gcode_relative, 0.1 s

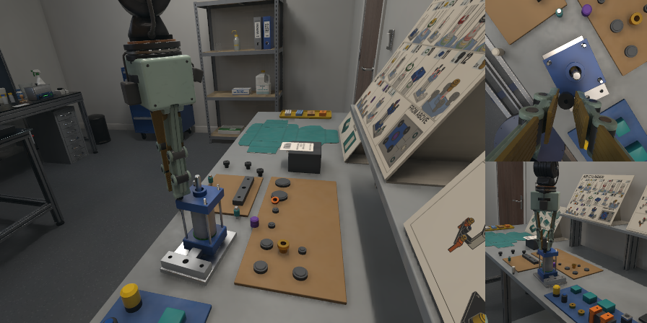R 604 133 985, 0 0 -100, 48 -88 0, 24. Camera 707 -368 1248, 6 91 -42, 99 -9 -5

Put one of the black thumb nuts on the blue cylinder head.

G91 G1 X0.0 Y-0.1 Z0.0 A0.0 B0.0 C0.0 S14.5
